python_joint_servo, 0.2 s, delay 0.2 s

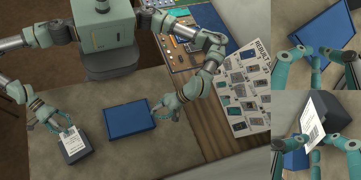R joints 103 89 -115 132 -128 20 30, 471 -291 923, 74 53 -42, -42 -12 -90, 30, tips 0 -23 147, 19 12 147, -20 12 146. L joints 99 45 -87 96 -83 82 -64, 517 115 984, 2 -60 -80, -1 -80 60, 13, tips 0 15 146, 12 -7 147, -13 -8 147. Torso joints 253. Base. Camera 710 -94 1769, -38 18 -91, 29 96 7
right.servo_j([1.791, 1.558, -2.003, 2.304, -2.228, 0.346, 0.524])
right.gripper.move(0.030)
right.move_thumb(0.000, -0.023, 0.147)
right.move_index(0.019, 0.012, 0.147)
right.move_middle(-0.020, 0.012, 0.146)
left.servo_j([1.736, 0.787, -1.512, 1.673, -1.455, 1.434, -1.122])
left.gripper.move(0.013)
left.move_thumb(0.000, 0.015, 0.146)
left.move_index(0.012, -0.007, 0.147)
left.move_middle(-0.013, -0.008, 0.147)
torso.move(0.253)
base.move(0.000, 0.000, 0.000)

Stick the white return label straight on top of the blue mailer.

right.servo_j([1.794, 1.552, -1.999, 2.300, -2.216, 0.351, 0.518])
right.gripper.move(0.014)
right.move_thumb(0.000, -0.014, 0.146)
right.move_index(0.012, 0.007, 0.147)
right.move_middle(-0.013, 0.008, 0.146)
left.gripper.move(0.014)
left.move_thumb(0.000, 0.015, 0.147)
left.move_index(0.013, -0.007, 0.147)
